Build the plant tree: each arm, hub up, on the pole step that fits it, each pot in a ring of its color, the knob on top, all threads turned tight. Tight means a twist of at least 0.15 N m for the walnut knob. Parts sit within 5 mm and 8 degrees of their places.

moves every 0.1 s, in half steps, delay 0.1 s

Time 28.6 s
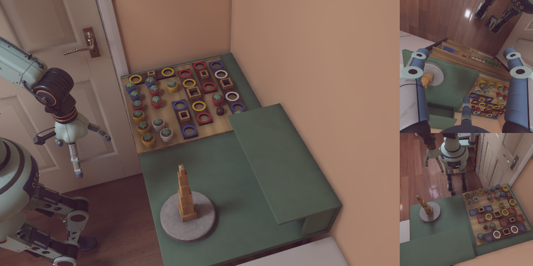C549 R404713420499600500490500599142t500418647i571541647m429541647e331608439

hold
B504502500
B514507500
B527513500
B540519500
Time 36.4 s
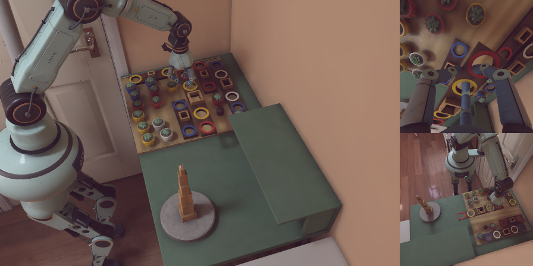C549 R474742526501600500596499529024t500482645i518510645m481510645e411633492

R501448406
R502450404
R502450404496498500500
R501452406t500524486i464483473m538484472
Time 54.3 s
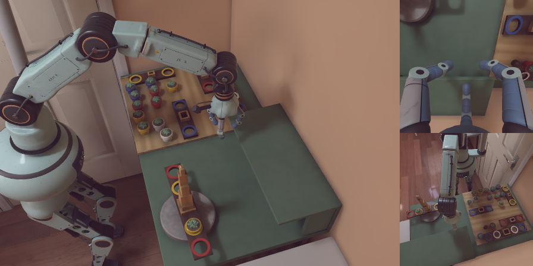C549 R509734460500600500525500597057t500464646i532518647m469518646e427644461

R498514608500516500500
R498516608500516500500
R497518609502514501500
R496520607503514499500
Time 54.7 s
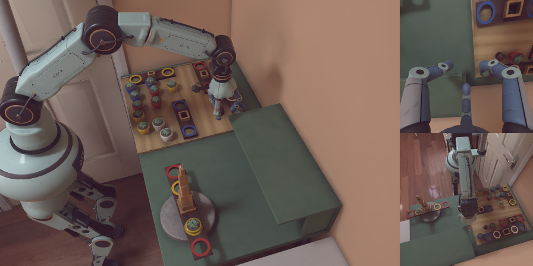C549 R509737484500600499536501593057t500464646i532518647m469518646e427645472

R496524607503512499500
R496526604500508500500
R496530604500506500500
R495536601
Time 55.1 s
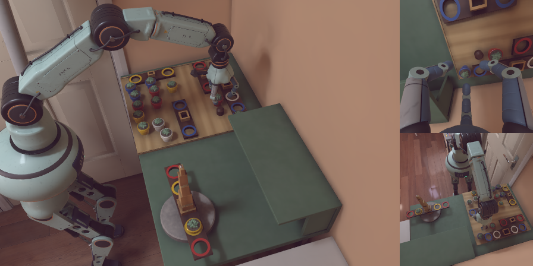C549 R508743510500600499544501590057t500464646i532518647m469518646e429653486

R495544594
R496552585
R496554566
R498548537
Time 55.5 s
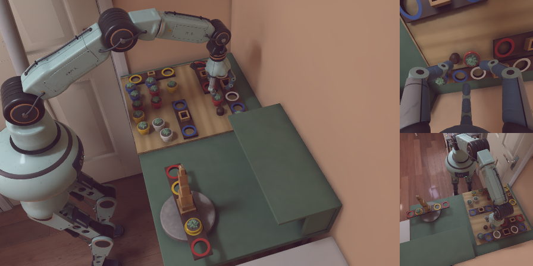C549 R507754528500600499545501589057t500464646i532518647m469518646e431663496

R499532513
R500514504
hold
R500500500
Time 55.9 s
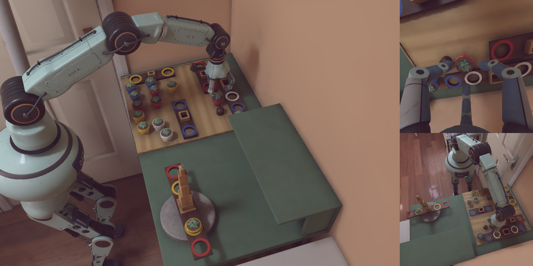C549 R506758530500600500544500590057t500464646i532518647m469518646e432665497

hold
hold
R500510496
R502522494
R502534494
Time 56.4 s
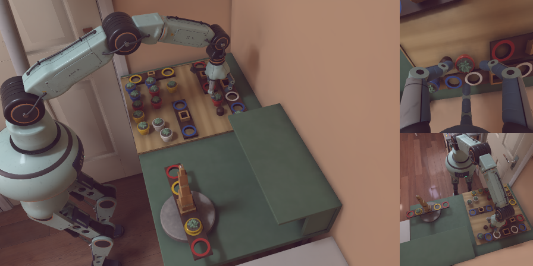C549 R506760530500600500545500590057t500464646i532518647m469518646e432666497

R502540497t500505500i495497500m505497500
R499538497t500503499i496498499m504498499
R501526498t500513496i483490494m516490494
R500514500t500504500i496498500m504498500
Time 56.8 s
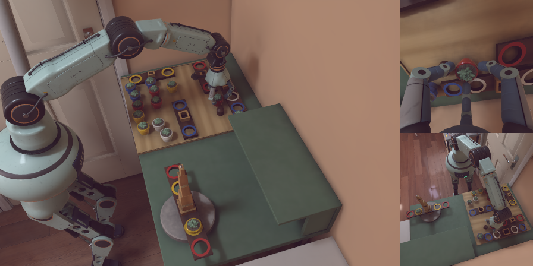C549 R507768529500600500544500590048t500468646i528516646m473516646e434670497

Rt500499501i502502501m497502501
Rt500509498i487493496m513493496
Rt500521491i472484485m528484485
R500498500t500529486i463479476m536479476
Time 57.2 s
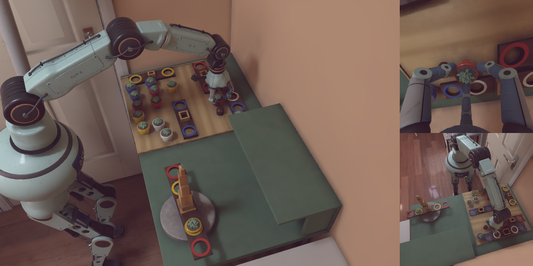C549 R507769529500600500544500590042t500471646i525515646m475514645e434670497

R501482498t500528486
R502462494i465480477m535481477
R505442473
R509428449
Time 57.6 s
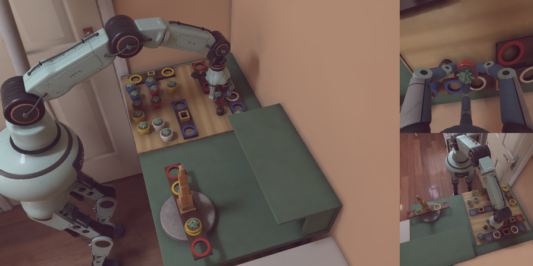C549 R507763528500600500544500590040t500472645i524514645m476513645e433668497

R513426428
R513430416
R512436410
R513440409
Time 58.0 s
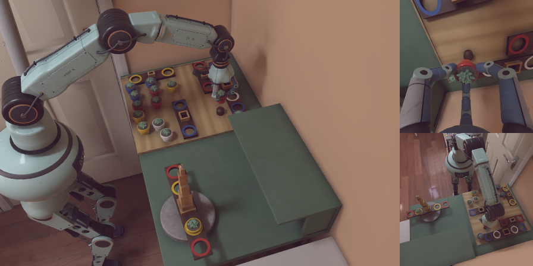C549 R510748512500600500544500590040t500472645i525514645m476513645e432658488

R512446406
R510448402
R508450401500498500500
R507454400500496500500
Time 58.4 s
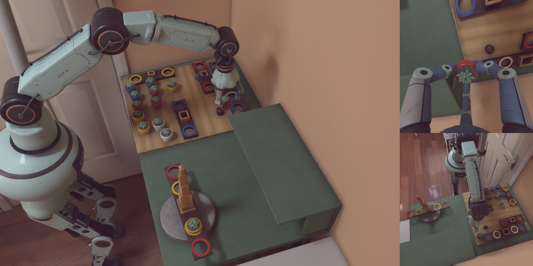C549 R512734488500600501544499590040t500472645i525514645m476513645e429649475

R506460397499492502500
R504462393497490501500
R501468394498488499500
R498472395498488499500
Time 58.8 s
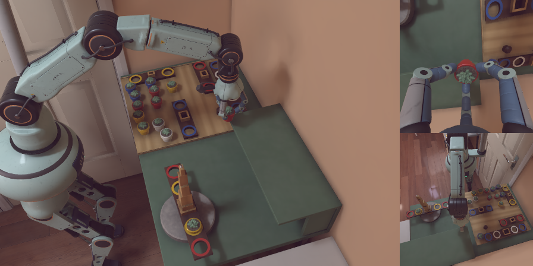C549 R513727468500600500539500592040t500472645i525514645m476513645e429646467

R496478394500488500500
R492482389499488502500m536482477
R489490391499488502500
R485498393498488499500
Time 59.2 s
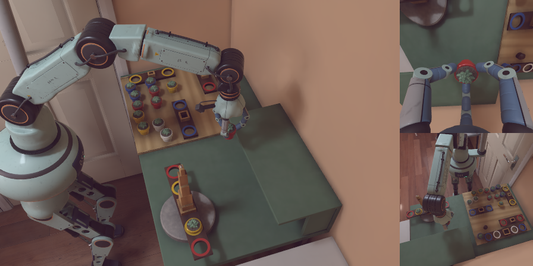C549 R512723441500600501528500596040t500472645i525514645m476514645e427645454

R480504393498488499500
R477508393498488499500
R476516392500488500500
R474522396500488500500
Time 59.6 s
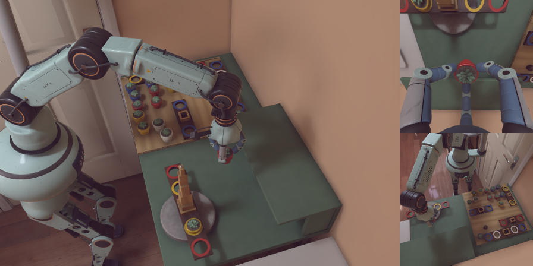C549 R508724421500600500520500598040t500472645i525514645m476514645e426645446

R473526397497488501500
R468530401497488501500
R465536402498488499500
R463540401498488499500t500526487i464481477
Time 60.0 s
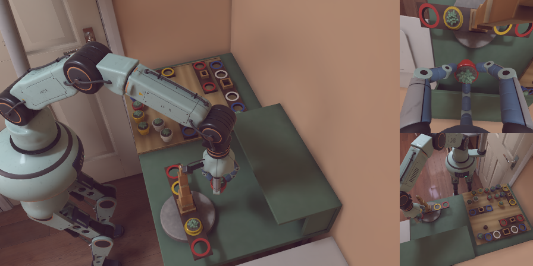C549 R501730398500600500511500599040t500472645i525514645m476514645e425648436

R464544407500490500500
R463546408500494500500
R462550414
R462550422
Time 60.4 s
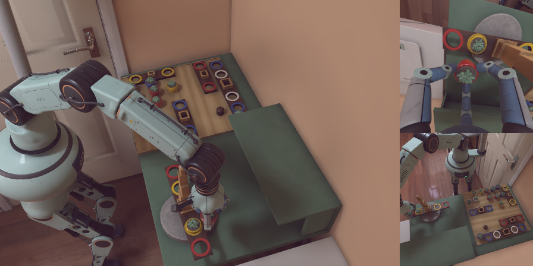C549 R494740378500600501505499600040t500472645i524514645m476514645e424653424

R471544441497500501500
R482532465
R491516485
R498504496
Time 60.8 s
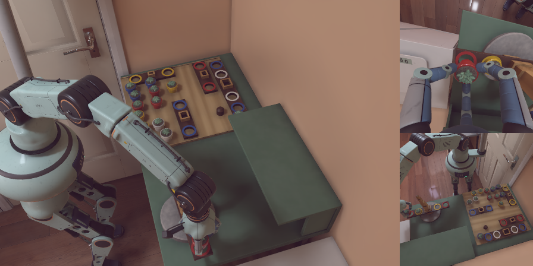C549 R488749367500600500505500600040t500472645i524514645m476514645e423658417

hold
hold
hold
R500510500
R500524500
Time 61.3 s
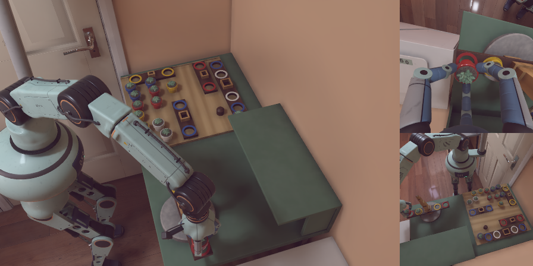C549 R488749366500600500505500600040t500472645i524514645m476514645e423658417

R499536502
R499540502t500520491i472485484m529486484
R498534499t500507497i489494496m511495496
R500524500t500499500i501500500m499500500
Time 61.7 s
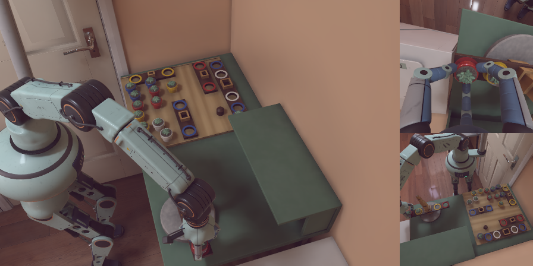C549 R488757367500600500505500600041t500472645i525514645m476514645e424661416

R500514500t500497500i502501500m497501500
Rt500497500i503502500m497502500
hold
Ri501501500
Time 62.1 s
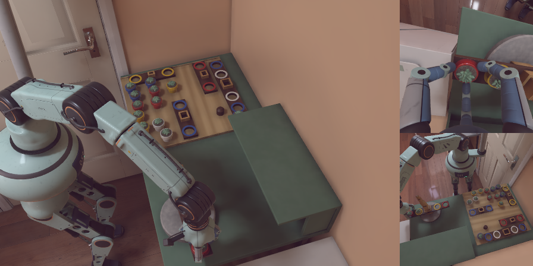C549 R488759367500600500505500600048t500468645i528516646m473516646e424663416

R500496500t500498501i502501501m498501501
R500482500t500498501m497501501
R497464501t500497501i502501500
R483452504m498501500
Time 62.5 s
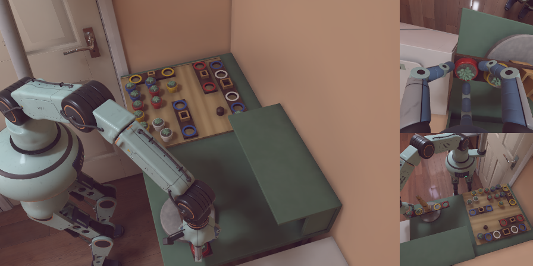C549 R488755367500600500505500600053t500466646i530517647m470517646e424661416

R464448508i501501500m499501500
R437456521500506500500
R417470537500512500500
R413482551502518501500
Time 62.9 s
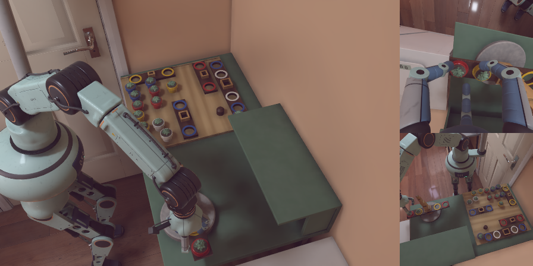C549 R478747370501600499508501600055t500465646i531518646m469518646e418649419

R413490563502524501500
R421498573502528501500
R428502580501530503500
R437504588501528503500
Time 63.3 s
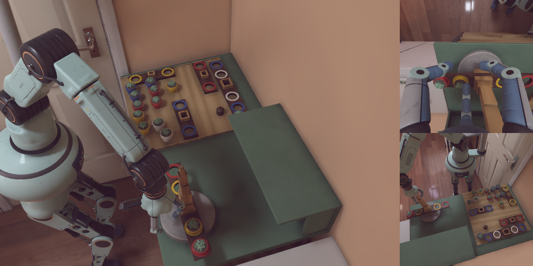C549 R460745384501600500526500597055t500465646i531518647m469518646e407632428

R444506592502528501500
R452510598502528501500
R462510597502528501500
R467510600502528501500
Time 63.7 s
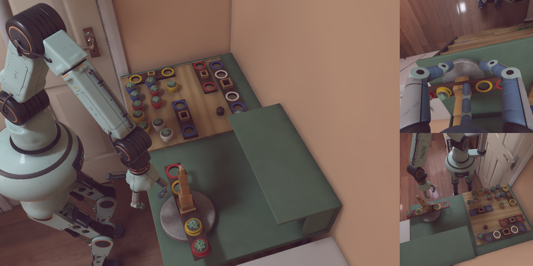C549 R447747407501600499548500588055t500465646i531518647m469518646e398621442

R471510602502528501500
R474512604502530501500
R478512602502528501500
R479512605502528501500
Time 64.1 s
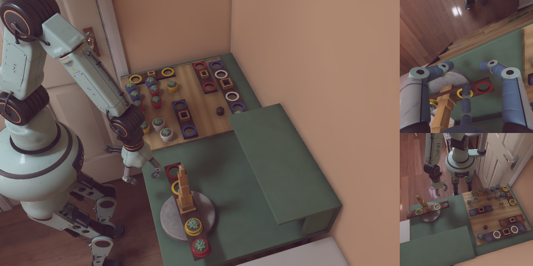C549 R441749427500600499564501577055t500465646i531518647m469518646e395618450

R481512604503528499500
R485512606503528499500
R488512606502528501500
R489514607502528501500
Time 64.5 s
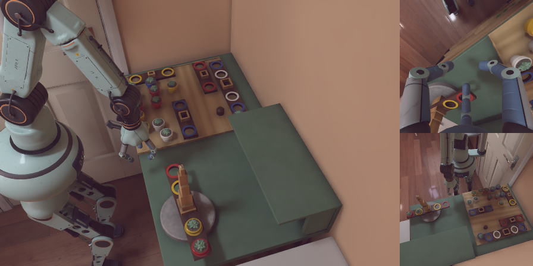C549 R437752449500600499579501561055t500465646i531518647m469518646e392616458

R488514608504530500500
R492514606503528499500
R491514608503528499500
R492516602503520499500
